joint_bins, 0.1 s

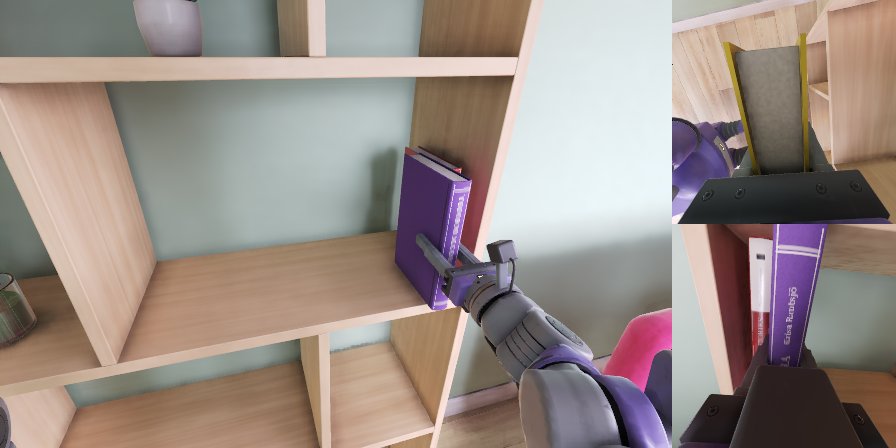R joints 27 -20 81 124 32 60, 526 -312 1040, 100 0 6, 0 100 0, 32. L joints 15 -16 81 0 75 -109, 337 273 788, 0 7 -100, 100 -9 0, 32. Torso joints 21. Head -15 27. Camera 97 -24 1320, 86 -23 -46, -26 -97 0

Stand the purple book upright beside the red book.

128 128 128 128 128 128 0 128 128 128 128 128 128 0 128 128 128
